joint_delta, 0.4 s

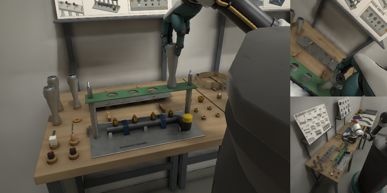R joints -7 21 138 -6 -103 47, 337 -344 255, 1 1 -100, 75 -67 1, 31, tips 15 23 124, 24 69 125, 6 69 125, -10 43 56, -22 42 51. Torso joints 462. Base. Camera 134 210 393, 42 -79 -44, -89 -46 -2

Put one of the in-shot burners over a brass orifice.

R490496493495516501485t501520495i499490498m500490497r500500500l501499500
